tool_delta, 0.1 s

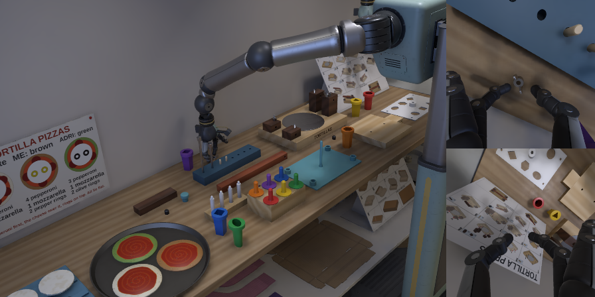R 605 626 2170, 0 100 0, -15 0 -99, 25, tips 0 -22 144, 23 101 131, 0 21 146, -23 98 133. L -119 926 1693, 2 100 7, -42 7 -91, 33, tips 0 27 145, 23 -100 131, 0 -24 147, -23 -102 129. Base. Camera 949, -4 47 88, 100 8 0

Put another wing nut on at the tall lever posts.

R500500500500500500501t500500500i500503498m500500500r500505495 L496501500500499494492t500495500i500498498m500504500r500500500 B500500500
